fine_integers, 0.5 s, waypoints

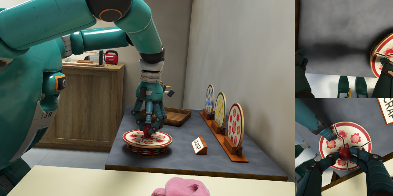R 462 -41 72, 0 1 -100, 87 -49 0, 21, tips 0 -18 145, 12 20 146, -12 20 146. L 463 104 46, -1 5 -100, 1 -100 -5, 126, tips 0 95 132, 12 -94 134, -12 -94 134. Base. Camera 486 -883 338, -3 98 -20, 100 5 6
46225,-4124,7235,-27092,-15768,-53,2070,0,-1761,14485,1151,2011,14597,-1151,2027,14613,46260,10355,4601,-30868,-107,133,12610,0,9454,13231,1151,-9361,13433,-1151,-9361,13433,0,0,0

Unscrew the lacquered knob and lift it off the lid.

46131,-4366,7275,-14823,-27630,-29,702,0,1329,12786,1151,-383,13580,-1152,-494,13482,46270,10370,4541,-30742,-155,133,12610,0,9329,13314,1151,-9395,13410,-1152,-9395,13410,-60,5,0
